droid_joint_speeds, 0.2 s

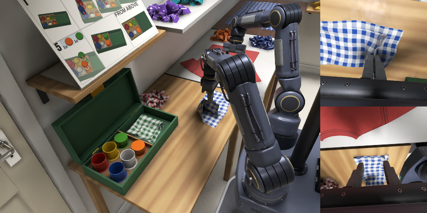R joints -8 17 -54 88 18 86 -137, 371 -398 119, 0 44 -90, -100 -1 0, 41. L joints -45 43 6 84 -18 70 59, 376 -118 91, 0 0 -100, -1 100 0, 2. Torso joints 331. Base. Camera 93 744 802, 42 -65 -64, -87 -49 -8

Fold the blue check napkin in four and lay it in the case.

[0.00, 0.00, 0.00, 0.00, 0.00, 0.00, 0.00, 0.63, 0.06, -0.07, -0.02, 0.20, -0.02, -0.14, -0.03, 0.95, 0.000, 0.000, 0.000, 0.00]
